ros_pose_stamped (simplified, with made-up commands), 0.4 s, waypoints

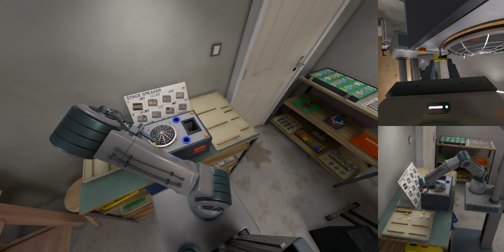R 376 150 1062, -62 -60 -50, 69 -72 1, 31. Base. Camera -7 118 1600, 58 -27 -77, -42 -91 0
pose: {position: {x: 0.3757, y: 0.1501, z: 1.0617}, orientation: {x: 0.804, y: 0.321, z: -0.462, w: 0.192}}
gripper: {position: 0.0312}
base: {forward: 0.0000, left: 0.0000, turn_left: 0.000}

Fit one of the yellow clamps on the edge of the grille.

pose: {position: {x: 0.3757, y: 0.1501, z: 1.0557}, orientation: {x: 0.804, y: 0.321, z: -0.462, w: 0.192}}
gripper: {position: 0.0000}
base: {forward: 0.0000, left: 0.0000, turn_left: 0.001}
